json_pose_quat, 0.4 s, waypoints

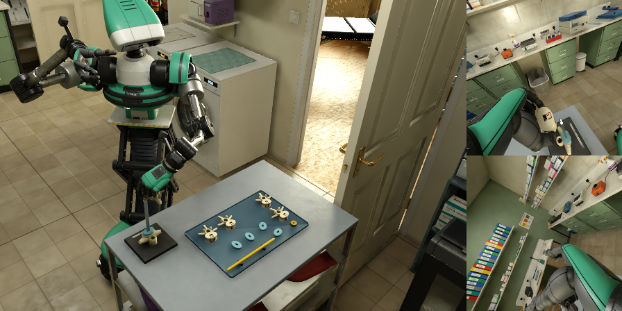R 512 45 701, 27 96 10, 94 -24 -24, 96, tips 15 -12 123, 21 106 124, 4 106 125, -13 107 122, -28 104 102. L 597 173 274, -25 -24 -94, -70 71 0, 29, tips 15 -16 124, 16 -75 125, 6 -44 63, -10 -42 56, -22 -42 51. Base. Camera 1694 485 1190, -83 -2 -56, -5 100 5
{"right": {"position": [0.512, 0.045, 0.701], "rotation": [0.516, -0.581, -0.336, -0.532], "gripper": 0.096, "thumb": [0.015, -0.012, 0.123], "index": [0.021, 0.106, 0.124], "middle": [0.004, 0.106, 0.125], "ring": [-0.013, 0.107, 0.122], "little": [-0.028, 0.104, 0.102]}, "left": {"position": [0.597, 0.173, 0.274], "rotation": [0.164, 0.374, -0.910, 0.065], "gripper": 0.029, "thumb": [0.015, -0.016, 0.124], "index": [0.016, -0.075, 0.125], "middle": [0.006, -0.044, 0.063], "ring": [-0.010, -0.042, 0.056], "little": [-0.022, -0.042, 0.051]}, "base": [0.000, 0.000, 0.000]}

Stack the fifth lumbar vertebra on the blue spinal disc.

{"right": {"position": [0.511, 0.045, 0.701], "rotation": [0.516, -0.583, -0.335, -0.531]}, "left": {"position": [0.579, 0.154, 0.266], "rotation": [0.151, 0.365, -0.917, 0.053], "gripper": 0.014, "thumb": [0.017, -0.044, 0.117], "index": [0.018, -0.046, 0.117], "little": [-0.021, -0.041, 0.051]}, "base": [0.000, 0.000, -0.001]}
